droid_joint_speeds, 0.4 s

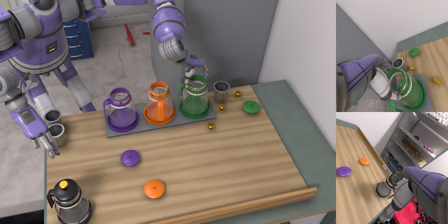R joints 116 71 -71 112 71 -77 42, 531 -298 248, 0 0 -100, 100 0 0, 96, tips 15 -10 124, 24 104 125, 6 104 125, -10 40 66. L joints 134 35 -114 77 74 -99 124, 603 301 174, 1 0 -100, -9 -100 0, 67, tips 15 -8 124, 25 -91 125, 6 -89 125, -10 -43 55. Torso joints 398. Base. Camera 1281 -475 1125, -49 46 -74, 68 73 0

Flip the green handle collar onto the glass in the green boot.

[0.00, -0.01, 0.00, 0.00, 0.00, 0.00, 0.00, 0.00, 0.000, 0.000, 0.000, 0.000, 0.000, 0.000, 0.000, 0.000, 0.000, 0.000, 0.000, 0.000, 0.15, 0.41, -0.12, 0.61, -0.36, 0.65, -0.79, 0.46, 0.000, 0.000, 0.000, 0.000, 0.000, 0.000, 0.000, 0.000, 0.000, 0.000, 0.000, 0.000, -0.001, 0.000, 0.000, 0.000]
